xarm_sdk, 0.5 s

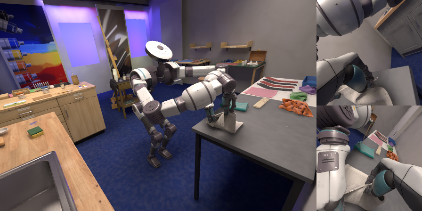R 793 25 935, 1 -4 -100, 0 100 -4, 0, tips 21 48 154, 30 66 155, 4 63 155. L 715 -40 872, 35 -4 -93, -57 79 -25, 0, tips 22 -45 154, 31 -64 155, 5 -65 155. Base. Camera 1176 -866 1407, -72 57 -41, 65 76 -8
right.set_servo_cartesian([792.6, 24.8, 934.8, -177.7, 0.6, 179.9])
right.set_gripper_position(0)
right.move_thumb(21.4, 47.6, 154.3)
right.move_index(29.9, 66.4, 155.0)
right.move_middle(4.4, 62.9, 155.0)
left.set_servo_cartesian([715.3, -39.8, 872.0, -165.1, 14.7, -140.4])
left.set_gripper_position(0)
left.move_thumb(22.0, -44.9, 154.2)
left.move_index(31.2, -63.7, 155.3)
left.move_middle(5.3, -64.5, 155.0)
base.move(0.0, 0.0, 0.0)

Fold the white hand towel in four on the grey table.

right.set_servo_cartesian([792.0, 28.4, 933.5, -176.8, 0.5, 179.9])
right.move_thumb(25.5, 82.1, 139.5)
right.move_index(28.9, 45.2, 145.5)
right.move_middle(6.5, 51.3, 148.7)
left.set_servo_cartesian([697.8, -12.0, 892.8, -163.1, 14.6, -154.5])
left.move_thumb(23.6, -65.9, 147.3)
left.move_index(29.2, -49.0, 150.4)
left.move_middle(6.0, -59.1, 152.5)
base.move(0.0, 0.1, 0.0)
